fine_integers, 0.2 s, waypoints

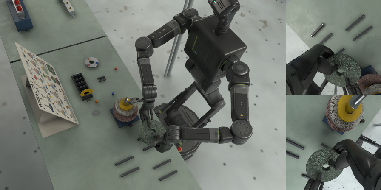R 476 167 978, 7 75 -66, -4 -66 -75, 26, tips 15 29 123, 21 71 125, 4 69 125, -13 74 121, -28 68 110. L 482 270 978, -2 -75 -66, -4 -66 75, 27, tips 15 -29 123, 21 -72 126, 4 -70 126, -13 -75 122, -28 -70 109. Base. Camera 965 696 2294, -35 -45 -82, -87 48 11
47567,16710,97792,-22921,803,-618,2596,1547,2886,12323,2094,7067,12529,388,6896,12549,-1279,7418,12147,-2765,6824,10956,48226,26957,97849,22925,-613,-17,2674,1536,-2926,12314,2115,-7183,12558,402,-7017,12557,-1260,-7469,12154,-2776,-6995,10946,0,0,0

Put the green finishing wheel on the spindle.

47646,16491,98851,-23043,809,-580,2635,1447,2686,12323,2094,7067,12429,388,6796,12449,-1273,7364,12139,-2756,6805,10954,48241,27112,98897,23038,-617,-28,2984,1536,-2526,12314,2115,-7212,12490,414,-6888,12504,-1235,-7425,12123,-2770,-6975,10945,1,19,0
